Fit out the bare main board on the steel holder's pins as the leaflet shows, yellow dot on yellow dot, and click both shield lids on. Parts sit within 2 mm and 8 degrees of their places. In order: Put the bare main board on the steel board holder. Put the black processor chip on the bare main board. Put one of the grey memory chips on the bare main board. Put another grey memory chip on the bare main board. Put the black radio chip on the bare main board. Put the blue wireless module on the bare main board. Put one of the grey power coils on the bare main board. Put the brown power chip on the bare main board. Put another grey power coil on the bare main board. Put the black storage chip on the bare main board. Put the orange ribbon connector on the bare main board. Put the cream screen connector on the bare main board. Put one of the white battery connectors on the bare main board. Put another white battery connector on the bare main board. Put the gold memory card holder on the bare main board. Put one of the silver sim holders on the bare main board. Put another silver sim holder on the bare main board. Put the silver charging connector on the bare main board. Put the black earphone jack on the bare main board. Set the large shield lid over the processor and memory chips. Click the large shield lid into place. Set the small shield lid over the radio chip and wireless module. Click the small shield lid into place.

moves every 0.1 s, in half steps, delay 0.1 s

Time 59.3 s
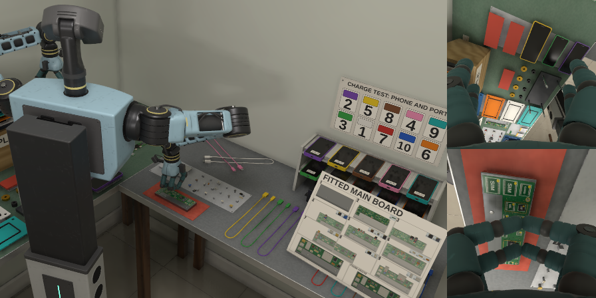C532 R471771609508600497545500589000t519494609i519507609m481506609r481493609e521676576 L349698661500600500597500475112t519566631i519434631m481434631r481566631e293655611

R504490500500506500500t500496500i500503500m500503500r500498500
R502492498500512500500t500495500i500504500m500504500r500496500
R502494498500522500500i500504500m500504500
R504494498500530500500i500502500
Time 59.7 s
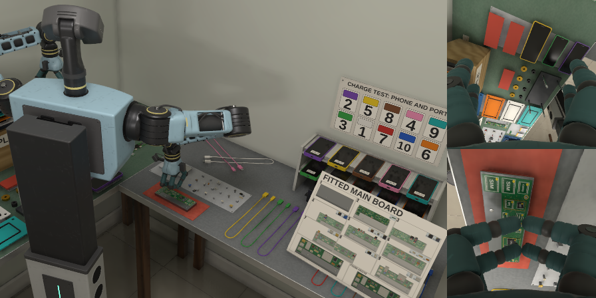C532 R471770609507600496549500587003t519490609i519510609m481509609r481491609e522676575 L349698661500600500597500475112t519566631i519434631m481434631r481566631e293655611

R506494498500540500500
R508496498500544500500
R508496500500546500500
R510496502500546500500
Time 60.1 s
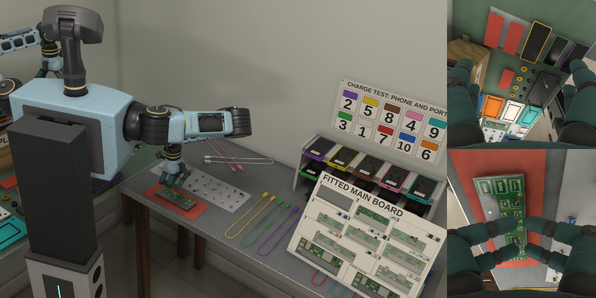C532 R472769609506600495567500574006t519489609i519511609m481511609r481489609e523676574 L349698661500600500597500475112t519566631i519434631m481434631r481566631e293655611

R512498504500548500500
R512498504500548500500
R512500506500548500500
R512500506500546500500
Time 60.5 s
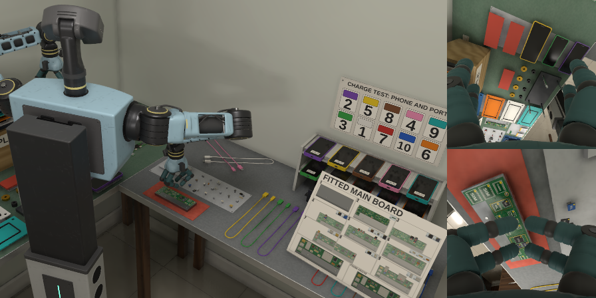C532 R474769610504600493585500553006t519489609i519511609m481511609r481489609e523677572 L349698661500600500597500475112t519566631i519434631m481434631r481566631e293655611

R514502508500546500500
R514502508500546500500e500498500
R516504510500548500500
R514504510500548500500
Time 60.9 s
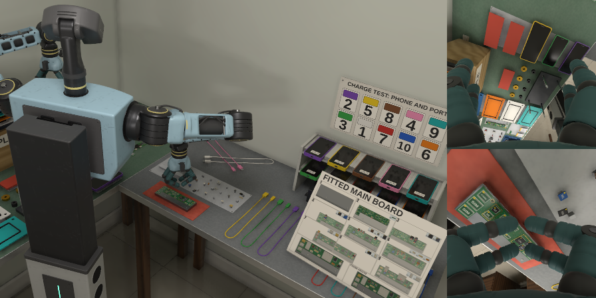C532 R476769612502600492596500528006t519489609i519511609m481511609r481489609e524677571 L349698661500600500597500475112t519566631i519434631m481434631r481566631e293655611

R514504510500548498500
R514504512500546498500
R514504512502546500500
R514506512502546500500
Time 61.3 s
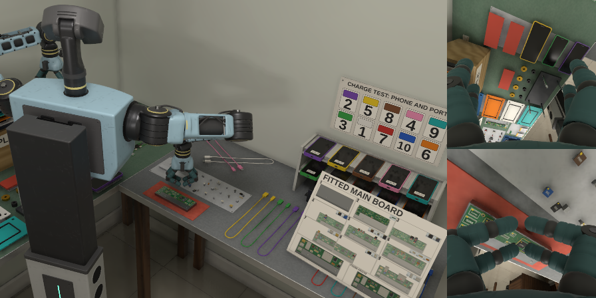C532 R478770614500600491600500500006t519489609i519511609m481511609r481489609e524677571 L349698661500600500597500475112t519566631i519434631m481434631r481566631e293655611

R512506510502548500500
R512506512500548500500
R512506512500546500500
R510506510500546500500
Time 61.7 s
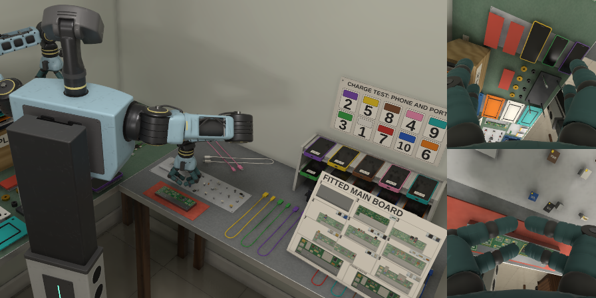C532 R480771617498600492596500473006t519489609i519511609m481511609r481489609e524679570 L349698661500600500597500475112t519566631i519434631m481434631r481566631e293655611

R510506510500546500500
R508504510500544500500
R506504508500538500500
R502502506502530500500
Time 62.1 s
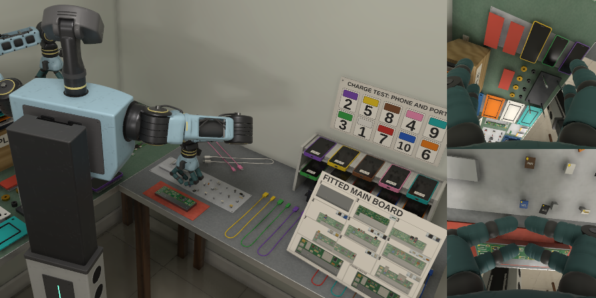C532 R482772619495600492586500448006t519489609i519511609m481511609r481489609e524679570 L349698661500600500597500475112t519566631i519434631m481434631r481566631e293655611

R502502504502522500500
R502500502502514500500
hold
hold
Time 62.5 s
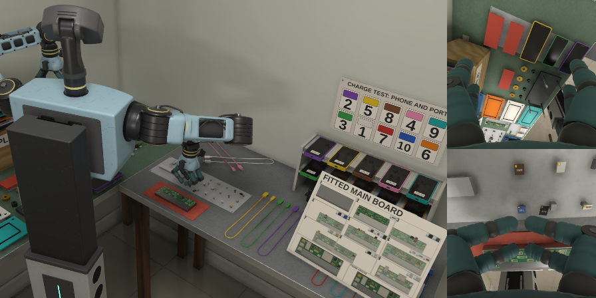C532 R482773620494600493578500438006t519489609i519511609m481511609r481489609e524680569 L349698661500600500597500475112t519566631i519434631m481434631r481566631e293655611

R500500498
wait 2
R500512496500494500500
R502522496498488500500
R502528496498488500500
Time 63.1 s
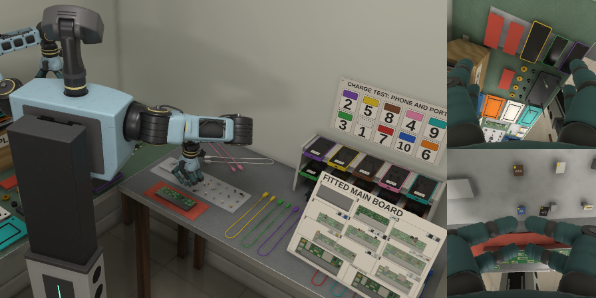C532 R482774620495600493580500440006t519489609i519511609m481511609r481489609e524681570 L349698661500600500597500475112t519566631i519434631m481434631r481566631e293655611

R500526498
R500518498
R500512498
hold
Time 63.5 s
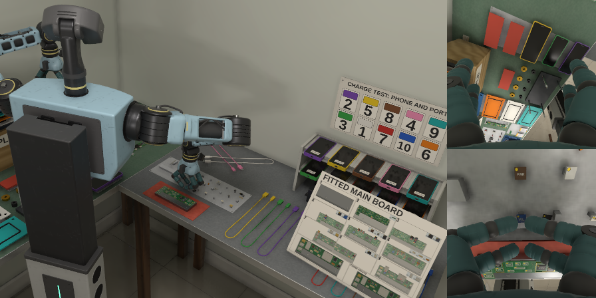C532 R482778620495600492582500442006t519489609i519511609m481511609r481489609e523682571 L349698661500600500597500475112t519566631i519434631m481434631r481566631e293655611

hold
hold
Rt500505500i500495500m500495500r500505500
hold
Rt500505500i500495500m500495500r500505500
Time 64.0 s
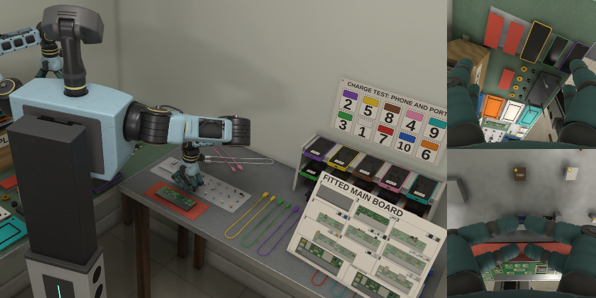C532 R482778620495600492582500442001t519492609i519509610m481508609r481492609e523682571 L349698661500600500597500475112t519566631i519434631m481434631r481566631e293655611

Rt500501499i500499499m500500499r500500499
Ri500498498m500500499r500500499
hold
hold
